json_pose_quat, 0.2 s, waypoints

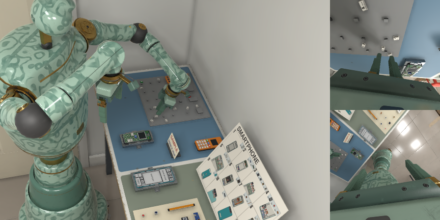R 348 -138 510, 0 0 -100, 0 -100 0, 110. L 368 362 56, -37 -16 -91, 37 -93 1, 22. Base. Camera 761 -1052 1465, -18 70 -69, 95 31 7
{"right": {"position": [0.348, -0.138, 0.510], "rotation": [0.001, 1.000, 0.001, -0.002], "gripper": 0.110}, "left": {"position": [0.368, 0.362, 0.056], "rotation": [0.042, 0.961, 0.183, -0.203], "gripper": 0.022}, "base": [0.000, 0.000, 0.000]}

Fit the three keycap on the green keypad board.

{"right": {"position": [0.347, -0.138, 0.510]}, "left": {"position": [0.372, 0.372, 0.049], "rotation": [0.049, 0.951, 0.221, -0.211]}}
